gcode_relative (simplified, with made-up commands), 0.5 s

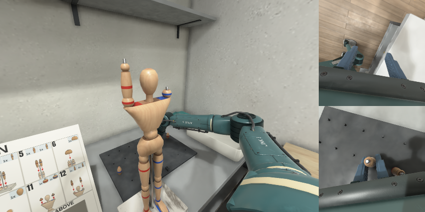R 591 -367 33, 49 29 -82, 50 -86 -1, 19. L 182 511 101, 1 0 -100, 99 10 1, 66. Base. Head -40 20. Camera 101 -60 463, 72 -60 -34, -64 -77 0

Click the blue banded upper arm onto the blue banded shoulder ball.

T1 G91 G1 X-49.6 Y7.4 Z77.7 A0.0 B0.0 C1.0 S0.0
